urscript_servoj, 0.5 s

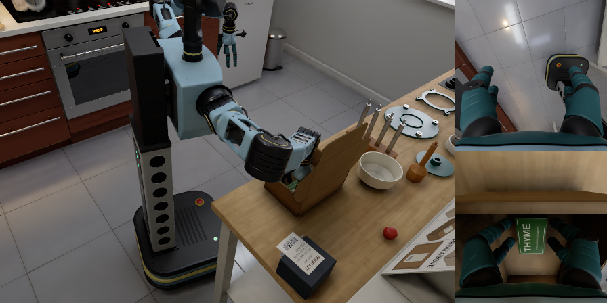R joints 20 109 -39 137 -92 65 113, 307 -357 38, 2 -2 -100, -27 96 -2, 57, tips 19 -37 130, 19 36 131, -19 36 131, -19 -36 131. L joints 28 103 -27 118 -79 86 -69, 362 421 133, 0 0 -100, 0 -100 0, 112, tips 19 66 131, 19 -66 131, -19 -66 131, -19 66 131. Torso joints 604. Base. Camera -265 -964 906, 33 66 -67, 92 -38 8
servoj([0.3477, 1.8993, -0.6780, 2.3993, -1.6123, 1.1285, 1.9726]) # right
rq_move(125) # right
set_thumb([0.019, -0.037, 0.130]) # right
set_index([0.019, 0.036, 0.131]) # right
set_middle([-0.019, 0.036, 0.131]) # right
set_ring([-0.019, -0.036, 0.131]) # right
servoj([0.4917, 1.8047, -0.4716, 2.0593, -1.3729, 1.5029, -1.1983]) # left
rq_move(0) # left
set_thumb([0.019, 0.066, 0.131]) # left
set_index([0.019, -0.066, 0.131]) # left
set_middle([-0.019, -0.066, 0.131]) # left
set_ring([-0.019, 0.066, 0.131]) # left
set_torso([0.604])
set_base([0.000, 0.000, 0.0000])

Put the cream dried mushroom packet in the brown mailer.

servoj([0.4820, 1.9993, -0.5597, 2.4360, -1.3741, 1.2540, 1.9164]) # right
rq_move(170) # right
set_thumb([0.019, -0.025, 0.130]) # right
set_index([0.019, 0.024, 0.131]) # right
set_middle([-0.019, 0.024, 0.131]) # right
set_ring([-0.019, -0.024, 0.131]) # right
servoj([0.6567, 1.2693, -0.3655, 1.9491, -1.4231, 1.8674, -0.5233]) # left
rq_move(60) # left
set_thumb([0.019, 0.052, 0.131]) # left
set_index([0.019, -0.054, 0.131]) # left
set_middle([-0.019, -0.054, 0.131]) # left
set_ring([-0.019, 0.054, 0.131]) # left
set_base([0.000, 0.000, 0.0001])
